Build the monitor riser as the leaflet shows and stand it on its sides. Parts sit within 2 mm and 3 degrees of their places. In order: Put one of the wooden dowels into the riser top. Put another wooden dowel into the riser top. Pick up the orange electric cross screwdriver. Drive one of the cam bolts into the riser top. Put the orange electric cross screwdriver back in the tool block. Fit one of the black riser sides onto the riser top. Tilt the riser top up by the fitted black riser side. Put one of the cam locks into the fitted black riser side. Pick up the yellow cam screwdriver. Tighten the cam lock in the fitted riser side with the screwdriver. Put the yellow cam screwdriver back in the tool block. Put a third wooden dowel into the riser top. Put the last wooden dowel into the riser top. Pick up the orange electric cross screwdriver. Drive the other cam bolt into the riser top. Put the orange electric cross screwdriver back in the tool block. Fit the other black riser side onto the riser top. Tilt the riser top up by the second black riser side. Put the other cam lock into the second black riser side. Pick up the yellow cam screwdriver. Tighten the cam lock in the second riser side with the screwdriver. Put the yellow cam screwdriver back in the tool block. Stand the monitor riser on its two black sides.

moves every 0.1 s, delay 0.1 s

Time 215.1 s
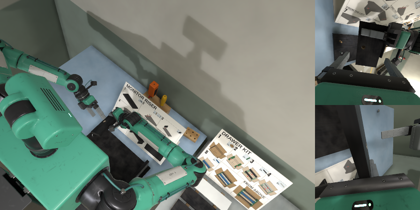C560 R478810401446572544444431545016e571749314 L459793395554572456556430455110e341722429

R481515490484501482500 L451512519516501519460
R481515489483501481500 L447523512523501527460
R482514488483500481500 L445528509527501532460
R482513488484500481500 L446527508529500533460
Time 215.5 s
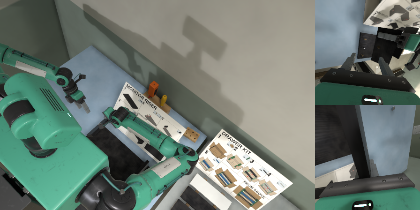C560 R470817397467591526430458558016e560748331 L437799402528593477572463441054e336717427

R482514488484501481500 L462518506522500524460
R482515488484501481500 L485506502510500511476
R486518490487500485500 L497501499503500503500
R491521494492500491500
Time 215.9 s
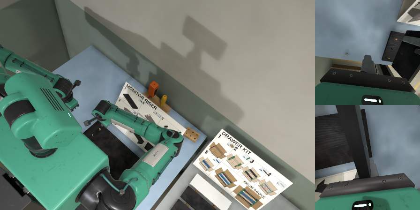C560 R463824393495600505423493564016e542747346 L424805405500600500577500436000e340721428

R497516496
R500506497499500500500
hold
R500499499500500500500 L500499499
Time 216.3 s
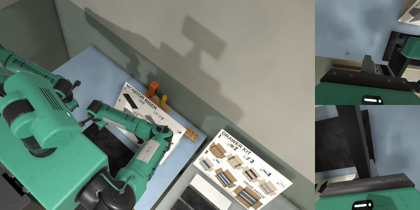C560 R462829392500600500423500564016e539749347 L424805404500600500577500436000e340722428

hold
hold
hold
R500497499
